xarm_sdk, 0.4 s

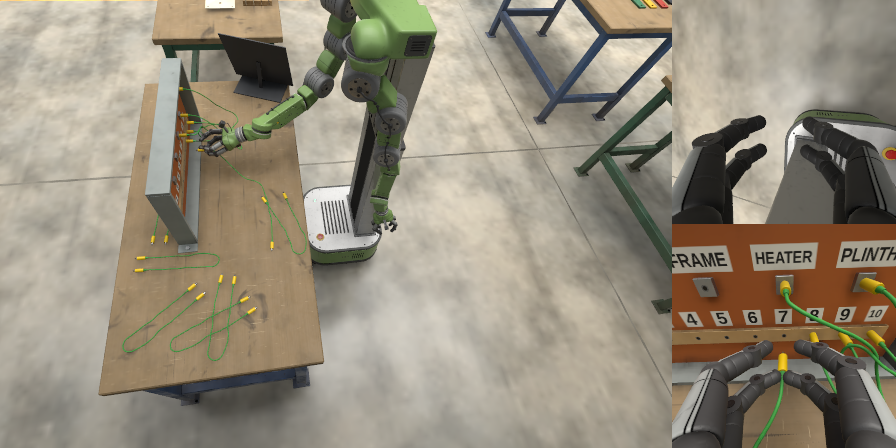R 635 18 947, 94 0 -33, 0 -100 0, 22, tips 18 -19 147, 18 19 146, -18 6 142, -18 -11 144. L -148 275 571, -27 11 -96, 96 1 -27, 40, tips 18 28 147, 18 -28 147, -18 -28 147, -18 28 147. Base. Camera 344 1074 2112, -14 -48 -87, -99 14 8
right.set_servo_cartesian([634.9, 17.8, 947.3, -179.6, -70.5, -0.6])
right.set_gripper_position(151)
right.move_thumb(18.5, -19.3, 146.7)
right.move_index(18.4, 19.0, 146.3)
right.move_middle(-18.4, 5.9, 141.5)
right.move_ring(-18.4, -11.0, 143.9)
left.set_servo_cartesian([-147.6, 274.9, 570.8, -164.1, -6.3, 88.5])
left.set_gripper_position(269)
left.move_thumb(18.4, 27.8, 146.6)
left.move_index(18.4, -28.0, 146.6)
left.move_middle(-18.4, -28.0, 146.6)
left.move_ring(-18.4, 27.9, 146.6)
base.move(0.0, 0.0, 0.0)

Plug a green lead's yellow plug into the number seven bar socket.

right.set_servo_cartesian([660.1, 14.6, 943.2, -180.1, -74.1, 1.9])
right.move_thumb(18.5, -18.8, 146.1)
right.move_index(18.4, 18.5, 146.4)
right.move_middle(-18.4, -8.0, 133.9)
right.move_ring(-18.4, 4.1, 136.5)
left.set_servo_cartesian([-147.2, 275.0, 570.9, -164.1, -6.4, 88.5])
left.set_gripper_position(272)
left.move_thumb(18.4, 28.0, 146.6)
left.move_index(18.4, -28.4, 146.2)
left.move_middle(-18.4, -28.4, 146.2)
left.move_ring(-18.4, 28.3, 146.2)
